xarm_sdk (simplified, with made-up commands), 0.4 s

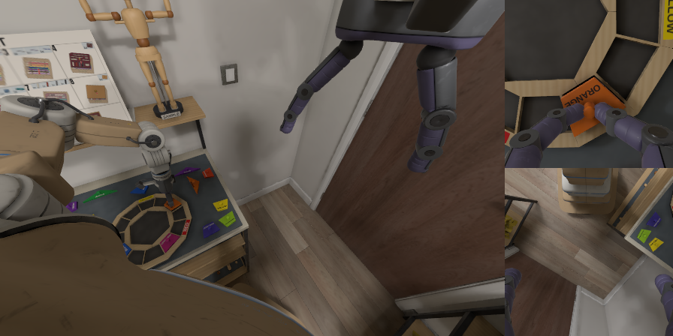R 283 24 530, 0 0 -100, 0 100 0, 126, tips 0 -74 146, 0 74 147. L 260 525 53, -13 6 -99, 54 84 -2, 7, tips 0 13 146, 0 -11 147. Base. Camera 86 43 651, 61 33 -72, 48 -88 0
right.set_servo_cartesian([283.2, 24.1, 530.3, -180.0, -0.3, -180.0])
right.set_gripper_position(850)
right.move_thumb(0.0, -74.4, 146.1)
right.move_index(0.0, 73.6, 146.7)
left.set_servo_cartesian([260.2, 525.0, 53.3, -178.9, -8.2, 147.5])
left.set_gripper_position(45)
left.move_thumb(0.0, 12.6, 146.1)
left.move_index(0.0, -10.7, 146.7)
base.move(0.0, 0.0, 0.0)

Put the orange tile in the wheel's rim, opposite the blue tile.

right.set_servo_cartesian([283.1, 24.0, 530.3, -180.1, -0.2, -180.0])
left.set_servo_cartesian([260.5, 524.7, 45.3, -178.9, -8.2, 147.5])
left.set_gripper_position(0)
left.move_thumb(0.0, 1.0, 141.3)
left.move_index(0.0, 6.1, 138.9)
